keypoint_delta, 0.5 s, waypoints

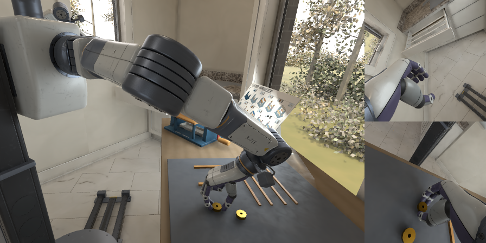R 117 403 420, 0 100 0, -97 0 25, 21, tips 15 28 125, 24 66 125, 6 63 126, -10 40 66, -21 39 60. L -571 38 1178, 0 100 0, -28 0 -96, 42, tips 15 -18 125, 21 -75 125, 4 -76 125, -12 -76 122, -27 -78 109. Base. Camera 1258, 2 35 94, 100 -4 0

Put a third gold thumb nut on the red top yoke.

R500478499482501505516501496t501515495i499491498m499493497r500500495l501500495 L500500500499500496502500504t500501500i500501501r500500500 B500500500
